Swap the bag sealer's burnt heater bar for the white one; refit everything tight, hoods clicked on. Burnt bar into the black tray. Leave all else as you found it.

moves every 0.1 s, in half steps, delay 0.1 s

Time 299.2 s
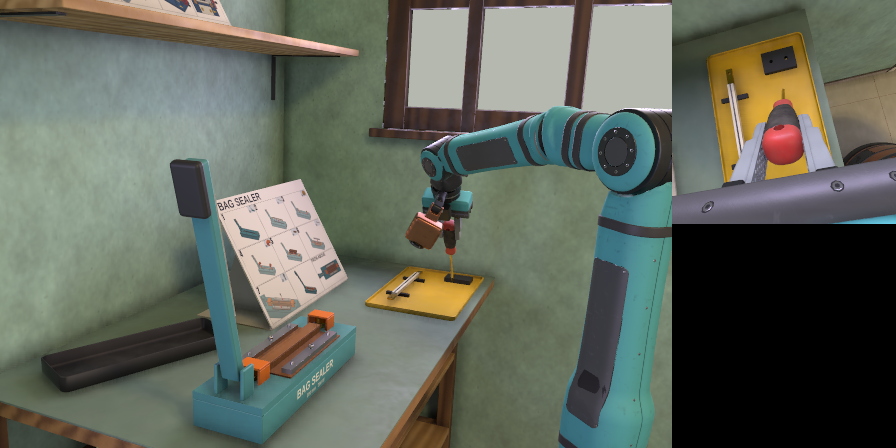C512 R571587629520586546591501460031

hold
hold
hold
R496502491497498502506
R492512481491498504500
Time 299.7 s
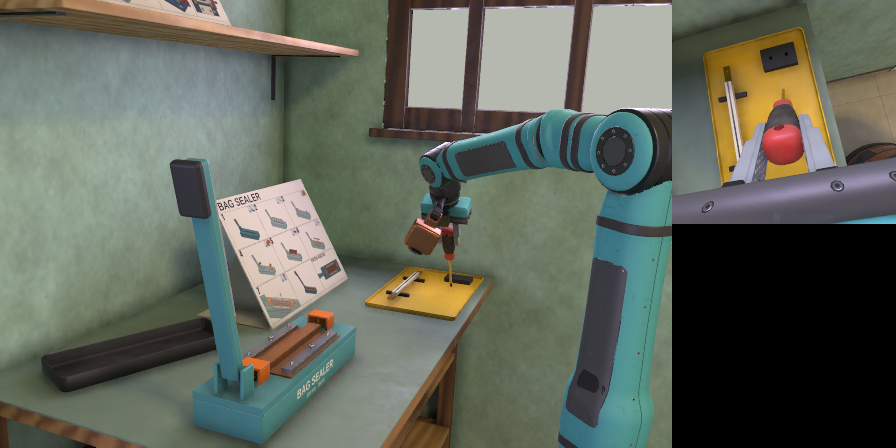C512 R571590629520586546592501460031

R483526465483500507500
R478542452475500510500
R474556442469500512500
R474564442466500514500
R477568446464500515500
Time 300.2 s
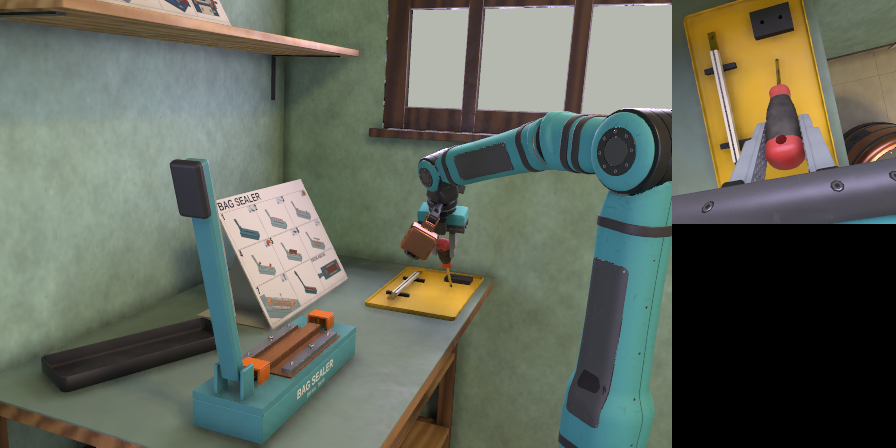C512 R567596622515592536592501460031

R479570449465500517500
R482574454465500517500
R484576460467500516500
R487576468469500512500
R490572475475500510500
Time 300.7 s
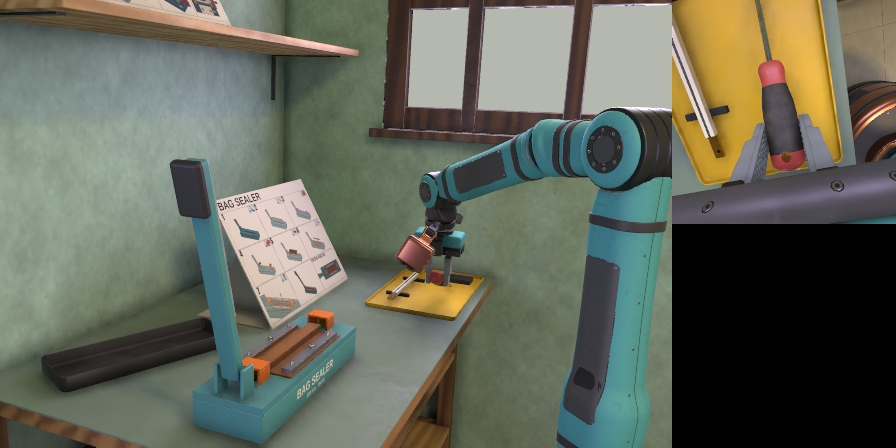C512 R562613611504599511592501460031

R495556482483500507500
R496540488489500505500
R499520491
hold
hold
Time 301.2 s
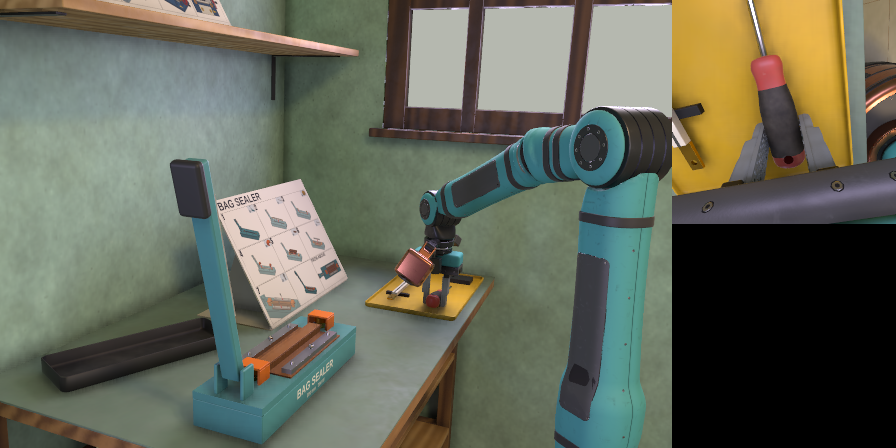C512 R561623608500600501592501460032

R500498497498500501520
R500500497
hold
hold
hold
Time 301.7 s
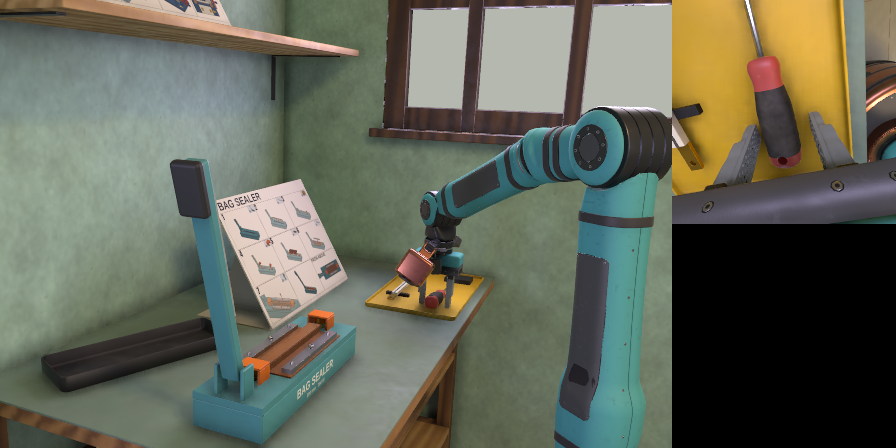C512 R561624608499600500592501460052

hold
R499484498
R496466498
R485436493
R472410488
R451394478
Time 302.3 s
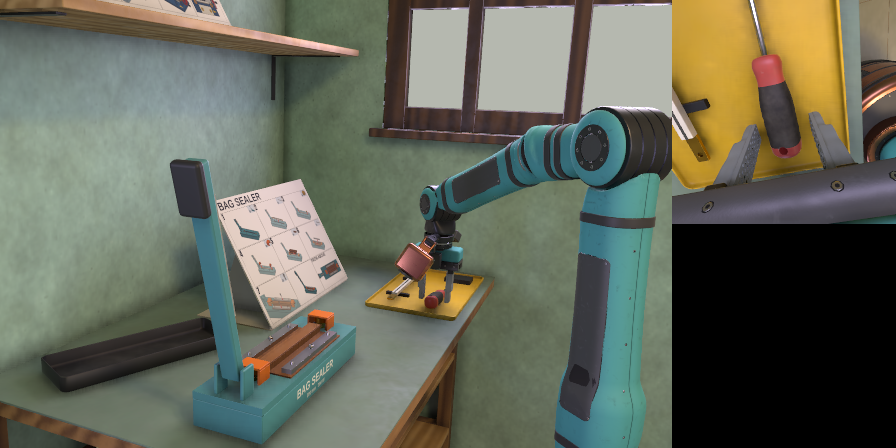C512 R560619608499600500592501460052

R434392468
R422412447
R416438425
R411466401
R407486387
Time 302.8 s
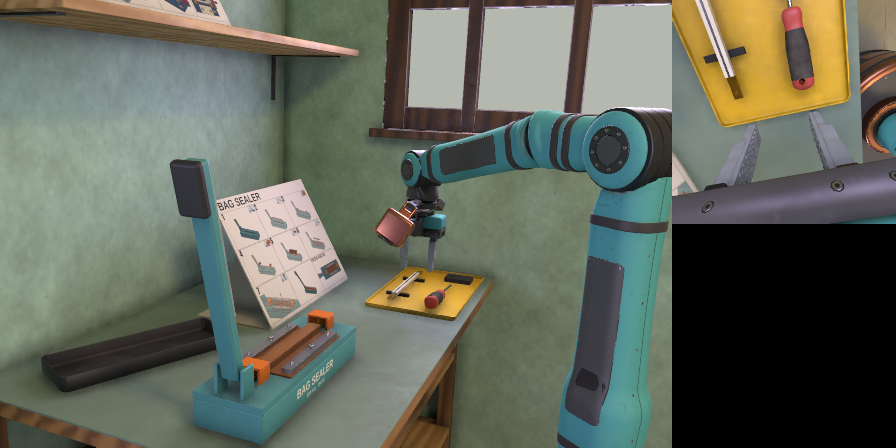C512 R546599600500600501592500460052

R406496380
R407500377
R409500376
R410500375
R412500374
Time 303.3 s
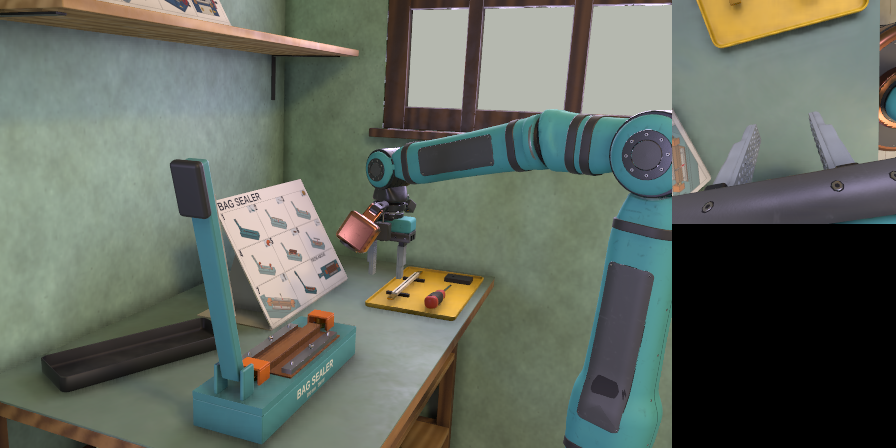C512 R526597575500600501592500460052

R415500371
R418500369
R420500368
R421500370
R421500370
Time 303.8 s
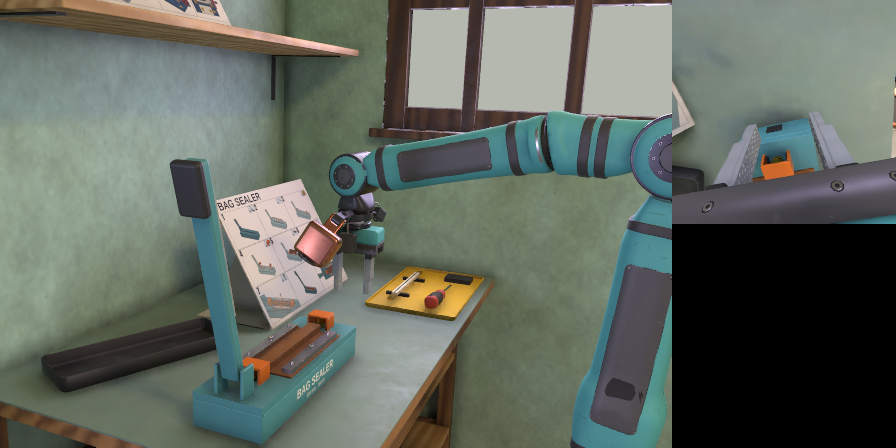C512 R508597547500600501592500460052

R421500370
R422500367
R424500370
R430502378
R444502405
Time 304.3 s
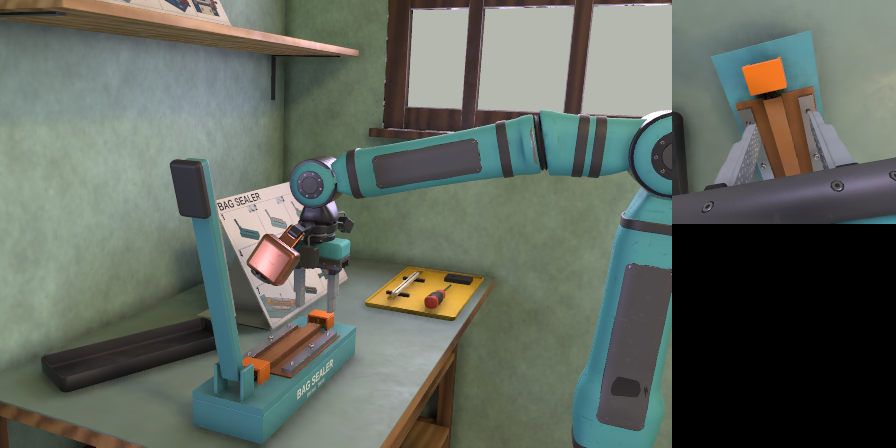C512 R490597519500600502592501460052

R460500433
R479498463
hold
hold
hold
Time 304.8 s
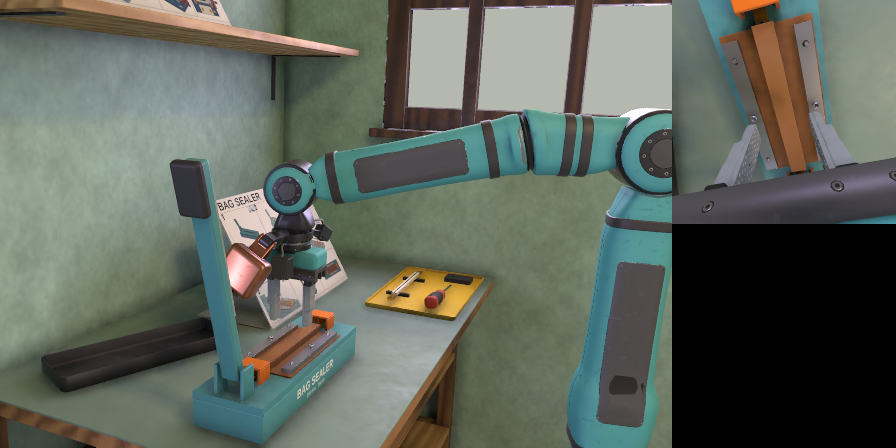C512 R482598505500600501592501460052

hold
hold
R503500500
R504500502
hold
hold
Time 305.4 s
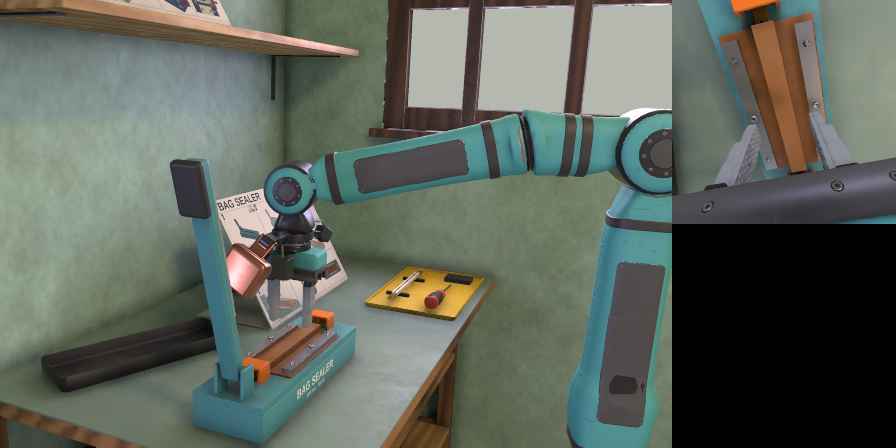C512 R482598505500600501592501460052

hold
R502514499500500500481
R503534500
R503552500
R501556502
R502544499
